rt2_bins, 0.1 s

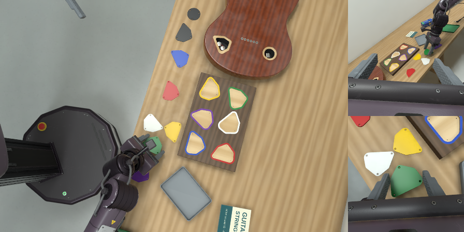R 461 -168 30, 48 18 -86, 35 -94 0, 64. L 478 198 329, 22 -93 -29, -91 -9 -39, 110. Camera 504 -238 993, 6 14 -99, 93 -37 0

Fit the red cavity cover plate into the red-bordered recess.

0 128 128 126 128 128 128 116 128 128 128 128 128 128 0
